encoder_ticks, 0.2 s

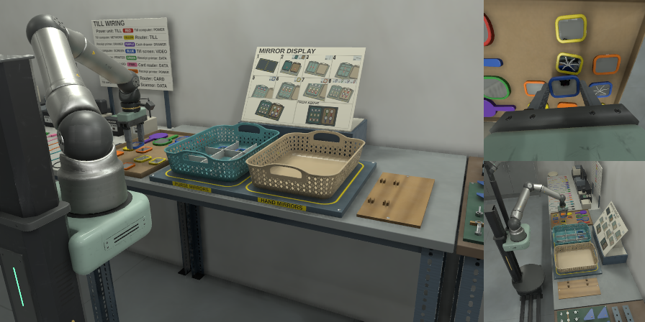R joints -65 52 -48 92 45 56 86, 513 312 44, 0 0 -100, -99 -11 0, 59. Torso joints 517. Base. Camera -583 -751 479, 82 47 -33, 48 -87 -4
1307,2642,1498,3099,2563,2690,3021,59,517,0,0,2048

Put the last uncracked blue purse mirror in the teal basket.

1347,2620,1475,3117,2555,2707,2967,54,517,0,0,2048
